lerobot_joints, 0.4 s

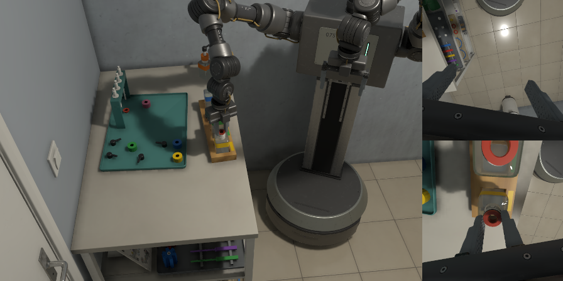R joints -51 141 31 110 -51 17 105, 496 -377 126, 0 0 -100, -72 69 0, 27. L joints 158 -5 -137 94 -27 63 -162, 457 23 399, 0 0 -100, 0 100 0, 110. Torso joints 743. Base. Camera 1636 48 1289, -65 -27 -71, -35 94 -4
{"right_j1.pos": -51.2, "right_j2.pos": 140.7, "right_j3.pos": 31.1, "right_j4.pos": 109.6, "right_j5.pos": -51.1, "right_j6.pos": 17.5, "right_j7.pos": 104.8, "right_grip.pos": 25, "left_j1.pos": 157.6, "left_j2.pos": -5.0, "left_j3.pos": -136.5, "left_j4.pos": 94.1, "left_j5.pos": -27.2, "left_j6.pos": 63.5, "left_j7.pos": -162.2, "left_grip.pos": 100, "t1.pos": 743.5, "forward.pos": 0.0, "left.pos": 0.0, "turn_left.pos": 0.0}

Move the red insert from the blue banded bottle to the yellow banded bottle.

{"right_j1.pos": -51.3, "right_j2.pos": 140.7, "right_j3.pos": 31.0, "right_j4.pos": 109.7, "right_j5.pos": -51.0, "right_j6.pos": 17.1, "right_j7.pos": 104.9, "right_grip.pos": 37, "left_j1.pos": 157.5, "left_j2.pos": -5.1, "left_j3.pos": -136.5, "left_j4.pos": 94.0, "left_j5.pos": -27.2, "left_j6.pos": 63.5, "left_j7.pos": -162.2, "left_grip.pos": 100, "t1.pos": 743.3, "forward.pos": 0.0, "left.pos": 0.0, "turn_left.pos": 0.0}
